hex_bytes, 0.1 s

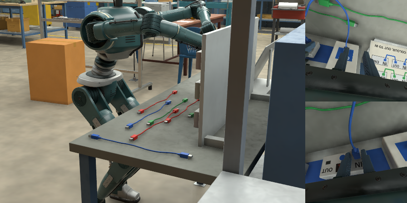R 350 465 1754, 42 88 -22, 46 0 89, 24. L 360 416 1930, 42 88 -22, 46 1 89, 34. Base. Camera 555, 0 29 96, 100 0 0

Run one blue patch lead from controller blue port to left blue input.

800800800800800800B17800800800800800800B17800800800
